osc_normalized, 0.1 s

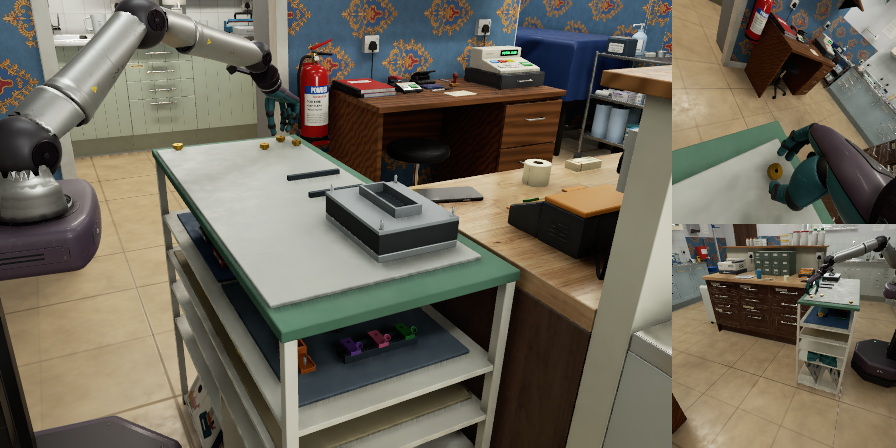R 621 497 905, 0 0 -100, 76 65 0, 37, tips 15 20 124, 23 73 125, 6 73 125, -10 40 66, -22 39 60. Base. Camera 236 -1030 1294, 32 86 -40, 94 -34 2

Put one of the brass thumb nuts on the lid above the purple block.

[-0.002, 0.002, -0.041, 0.000, 0.000, 0.000, 0.23, 0.000, 0.000, 0.000, 0.000, 0.000, 0.000, 0.000, 0.000, 0.000, 0.000, 0.000, 0.000, 0.000, 0.000, 0.000, 0.000, 0.000, 0.000]
